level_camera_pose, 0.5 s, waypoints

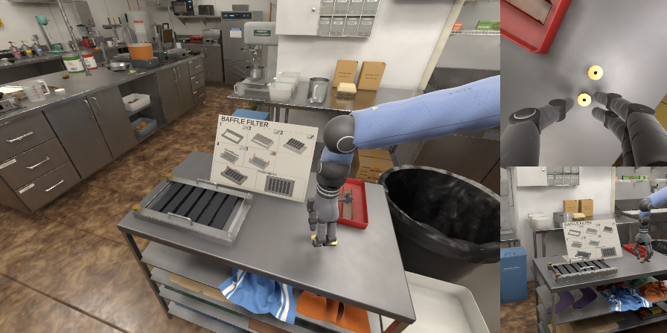R 213 593 454, 0 100 -1, 10 -1 -99, 31, tips 0 -28 176, 15 26 178, -15 26 178. Head -9 35. Camera 634, 0 58 81, 100 0 0
R553648363500600499510499401031t500500500i500500500m500500500 E500500

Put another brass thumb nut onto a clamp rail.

R553653363500600499510499401032t500499500i500499499
